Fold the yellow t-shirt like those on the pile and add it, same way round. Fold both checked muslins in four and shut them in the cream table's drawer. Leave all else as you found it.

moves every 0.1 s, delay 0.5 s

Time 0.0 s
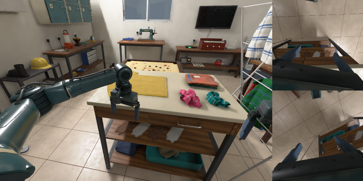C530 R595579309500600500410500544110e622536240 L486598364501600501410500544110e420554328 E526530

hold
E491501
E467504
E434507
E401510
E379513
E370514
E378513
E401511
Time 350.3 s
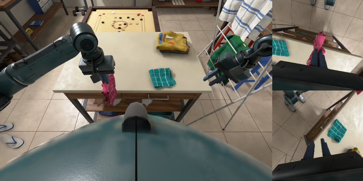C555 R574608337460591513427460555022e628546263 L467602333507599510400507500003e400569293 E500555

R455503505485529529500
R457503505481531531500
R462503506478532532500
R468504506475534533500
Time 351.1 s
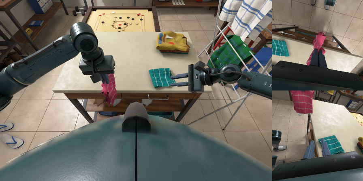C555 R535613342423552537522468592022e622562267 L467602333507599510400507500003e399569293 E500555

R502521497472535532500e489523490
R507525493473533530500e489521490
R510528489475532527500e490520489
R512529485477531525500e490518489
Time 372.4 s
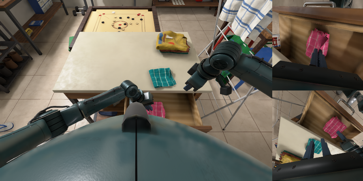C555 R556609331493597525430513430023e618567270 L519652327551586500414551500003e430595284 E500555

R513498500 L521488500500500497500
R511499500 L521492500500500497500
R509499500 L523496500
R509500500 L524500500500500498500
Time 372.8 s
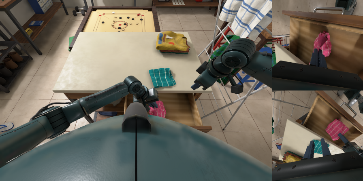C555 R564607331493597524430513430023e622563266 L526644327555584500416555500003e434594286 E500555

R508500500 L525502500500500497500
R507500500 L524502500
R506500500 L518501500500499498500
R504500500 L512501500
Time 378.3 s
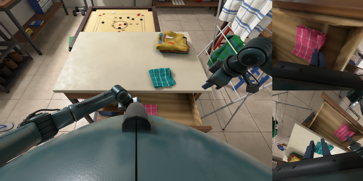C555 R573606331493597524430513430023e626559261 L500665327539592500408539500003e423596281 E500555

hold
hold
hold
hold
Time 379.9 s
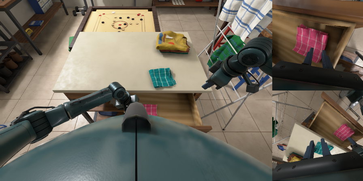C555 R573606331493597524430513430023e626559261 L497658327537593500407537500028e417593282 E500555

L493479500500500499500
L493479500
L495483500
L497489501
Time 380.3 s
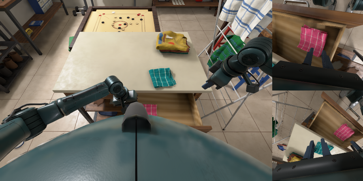C555 R573606331493597524430513430023e625559261 L494648327536593500407536500028e413590283 E500555

L499495500
hold
hold
hold
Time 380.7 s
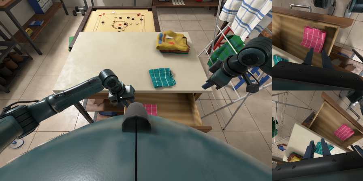C555 R573606331493597525430513430023e626559261 L491639327537593500407537500028e409588284 E500555

hold
L500501500
hold
hold
hold
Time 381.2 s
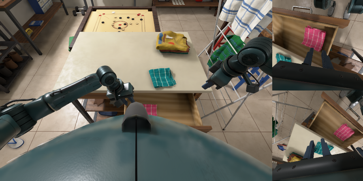C555 R573606331493597524430513430023e626559261 L491637327537593500407537500028e409587284 E500555

R493502505499503500519 L496497499500500499500
R486504510498506500500 L493494499
R479506516497508500500 L489492498500500499500
R474508519497510499500 L486490497500500498500
R471509520497511499500 L485489497
R470509520496511500500 L486488497499500498500
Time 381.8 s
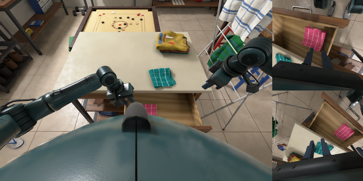C555 R573606331493597524429513430023e624560262 L491637327537593500407537500028e408587283 E500555

R471508520496510500500 L486488497499500498500
R472508520497510500500 L486489497500500498500
R472510520497510499500 L485491497
R473513520497510499500 L484492498500500498500
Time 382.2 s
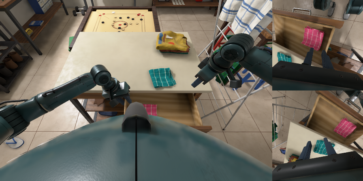C555 R563609339497598521421510440042e614569275 L485633326539592500408539500028e402585281 E500555

R474515521498509500500 L484493497
R475516521499508500500 L484495497500500498500
R475516521499509499500 L484495498
R474515520498509499500 L483495498500500499500
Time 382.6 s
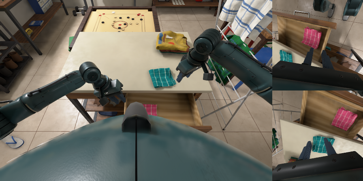C555 R550613348500599515412507453042e599574288 L479628325542591500409542500028e396583278 E500555

R474516520498508499500 L483494497500500498500e486489492
R476515520499508499500 L485495497
R481512516499507500500 L488496498500500499500
R487508511500505500500 L492498499
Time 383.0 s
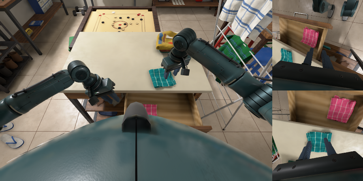C555 R539620357503599511406507466042e584576296 L472625323544590500410544500028e390580274 E500555

R494504505 L496499499
R498501502 L499499500
hold
R500500500
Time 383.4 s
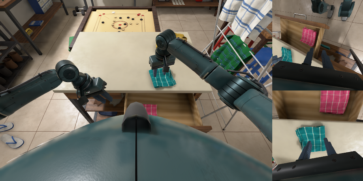C555 R528627366506600508403507478042e569575302 L465623322546589500411546500028e385576270 E500555

hold
hold
R501509502499501500504
R503518504498502500500
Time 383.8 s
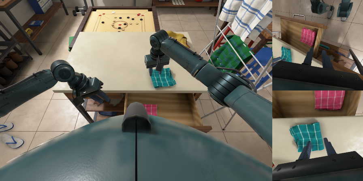C555 R525628368506600507402507481042e566574303 L463622322546589500411546500028e384575270 E500555

R503521504498502500500
R503519504498501500500
R501512502
R501503501
hold
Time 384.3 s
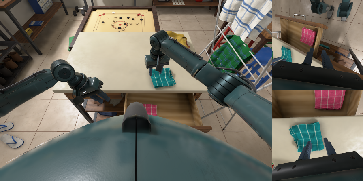C555 R526631368506600506402507482046e564575303 L463622322546589500411546500028e384575270 E500555

hold
hold
hold
R500500501
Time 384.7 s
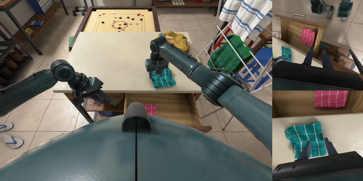C555 R527638370506600504402507483046e561575303 L463622322546589500411546500028e384575270 E500555

hold
R499500501
hold
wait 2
R500505500
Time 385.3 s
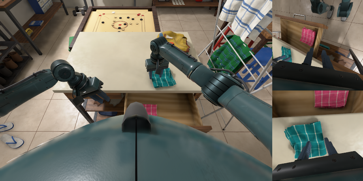C555 R527637370506600504402507483046e561575303 L463622322546589500411546500028e384575270 E500555

R500510501
R500512501
R500510501
R500506500
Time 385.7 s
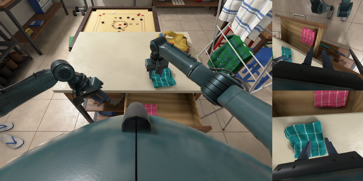C555 R527637370506600504402507483046e561575303 L463622322546589500411546500028e384575270 E500555

R500502500
hold
hold
R500502500500501500494
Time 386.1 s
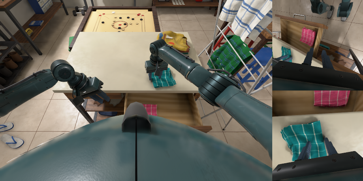C555 R527642370506600504402507483046e558575303 L463622322546589500411546500028e384575270 E500555

hold
R501502500500500500494
R502502500500500500494
R502501500500500499494
R502501500500500499494
R500501500500500500494
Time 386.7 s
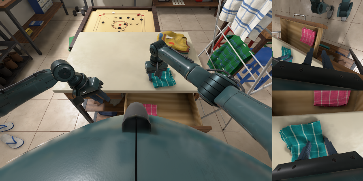C555 R526642371506600504402506484040e558575303 L463622322546589500411546500028e384575270 E500555

R500501500500500500494
R500501500500500500494
R500501500500500500494
R499502500500500500494
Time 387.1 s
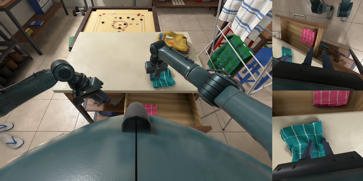C555 R527642370506600504402506483028e558575303 L463622322546589500411546500028e384575270 E500555

R499501500500500500494
R499501499500500500495
R500502499500500501496
hold
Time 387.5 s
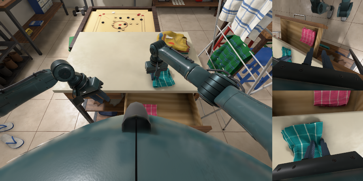C555 R527642371506600504402507483017e558575303 L463622322546589500411546500028e384575270 E500555

R500502500500500500497
hold
hold
hold
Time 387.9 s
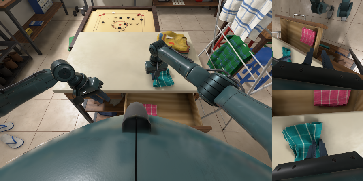C555 R527642371506600504402507483007e558575303 L463622322546589500411546500028e384575270 E500555

R501502500500500500497
hold
hold
R500502500500500500504
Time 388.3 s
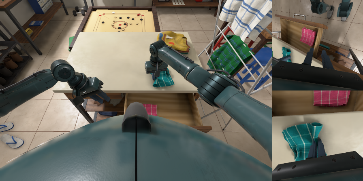C555 R527642371506600504402507483004e558575303 L463622322546589500411546500028e384575270 E500555

hold
hold
hold
hold
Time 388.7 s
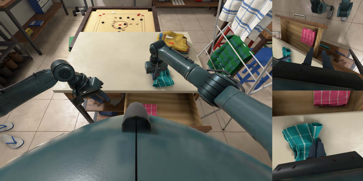C555 R527642371506600504402507483004e558575303 L463622322546589500411546500028e384575270 E500555

R501497500500500500490
R501492500
R502486500
R502482500
R504481501
R505481501499500498500
R506481501499500497500e506490505
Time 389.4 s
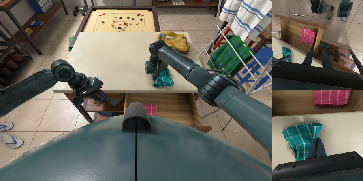C555 R527641370506600504402507483004e559575303 L463622322546589500411546500028e384575270 E500555

R506482501500500497500
R505486500500500498500
R503491500
R502495500500500499500
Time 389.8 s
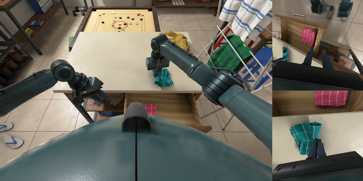C555 R528633371507600504402507483004e562573304 L463622322546589500411546500028e384575270 E500555

hold
hold
hold
R502496500500501499500
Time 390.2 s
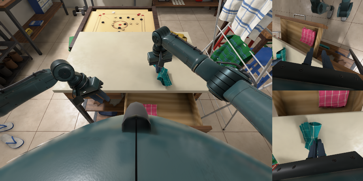C555 R530626371510599504402511483004e565570305 L463622322546589500411546500028e384575270 E500555

R505490500501501498500
R509485499501501497500
R511482498501501496500
R512482497501502495500
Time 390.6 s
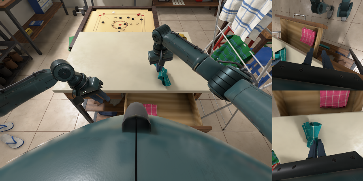C555 R531625371511599504402512483004e565570305 L463622322546589500411546500028e384575270 E500555

R513482496501502495500
R514483495501502496500
R515484495501502496500
R512487496501501497500
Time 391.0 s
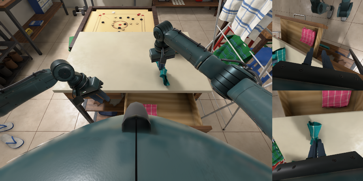C555 R534619370516599505402516485004e568569306 L463622322546589500411546500028e384575270 E500555

R508491497501501497500
hold
hold
R500500500
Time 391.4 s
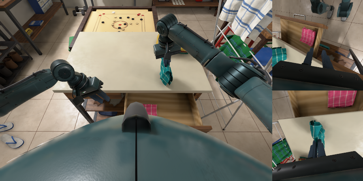C555 R540612368522597507403523489004e573567305 L463622322546589500411546500028e384575270 E500555

hold
hold
hold
hold
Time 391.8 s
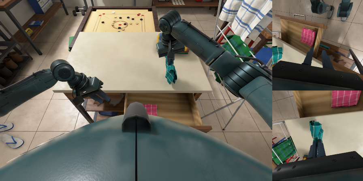C555 R542609368525597507404526490004e574567305 L463622322546589500411546500028e384575270 E500555

hold
hold
hold
hold
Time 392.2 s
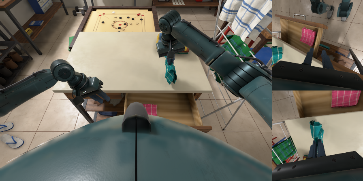C555 R542609368525597507404526490004e574567305 L463622322546589500411546500028e384575270 E500555

hold
hold
hold
hold
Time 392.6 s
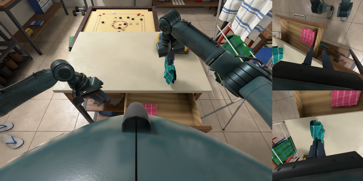C555 R542609368525597507404526490004e574567305 L463622322546589500411546500028e384575270 E500555

hold
hold
hold
hold
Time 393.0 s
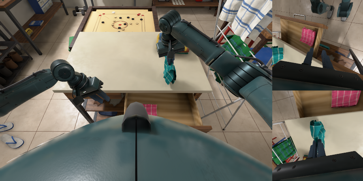C555 R542609368525597507404526490004e574567305 L463622322546589500411546500028e384575270 E500555

hold
hold
hold
hold
